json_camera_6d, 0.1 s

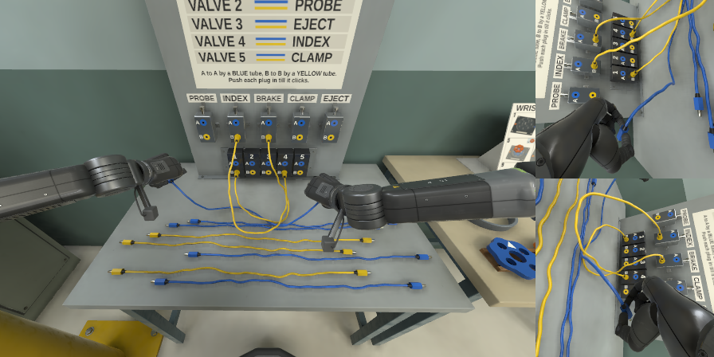R 164 62 583, 36 24 90, -76 -48 44, 3, tips 18 34 106, 18 58 108, 6 46 62, -10 44 55, -22 42 51. L -307 6 605, -41 25 88, -73 49 -48, 3, tips 18 -34 106, 18 -59 108, 7 -45 63, -10 -43 56, -22 -42 51. Base. Head 0 38. Camera 561, 0 -75 -66
{"right": {"position": [0.164, 0.062, 0.583], "rotation": [-0.537, 0.844, -0.012, -0.762, -0.478, 0.437], "gripper": 0.003, "thumb": [0.018, 0.034, 0.106], "index": [0.018, 0.058, 0.108], "middle": [0.006, 0.046, 0.062], "ring": [-0.010, 0.044, 0.055], "little": [-0.022, 0.042, 0.051]}, "left": {"position": [-0.307, 0.006, 0.605], "rotation": [0.551, 0.834, 0.017, -0.727, 0.490, -0.481], "gripper": 0.003, "thumb": [0.018, -0.034, 0.106], "index": [0.018, -0.059, 0.108], "middle": [0.007, -0.045, 0.063], "ring": [-0.010, -0.043, 0.056], "little": [-0.022, -0.042, 0.051]}, "base": [0.000, 0.000, 0.000], "head": [0.001, 0.656]}

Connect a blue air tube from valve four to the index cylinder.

{"right": {"position": [0.142, 0.052, 0.565], "rotation": [-0.450, 0.887, -0.103, -0.863, -0.403, 0.306], "gripper": 0.000, "thumb": [0.019, 0.047, 0.099], "index": [0.021, 0.045, 0.100], "middle": [0.006, 0.046, 0.063], "ring": [-0.010, 0.044, 0.055], "little": [-0.022, 0.042, 0.051]}, "left": {"position": [-0.265, -0.016, 0.587], "rotation": [0.482, 0.874, -0.065, -0.823, 0.425, -0.376], "gripper": 0.000, "thumb": [0.018, -0.042, 0.101], "index": [0.020, -0.049, 0.102], "middle": [0.007, -0.045, 0.063], "ring": [-0.011, -0.044, 0.056], "little": [-0.022, -0.042, 0.051]}, "base": [0.000, 0.000, 0.000], "head": [0.001, 0.656]}
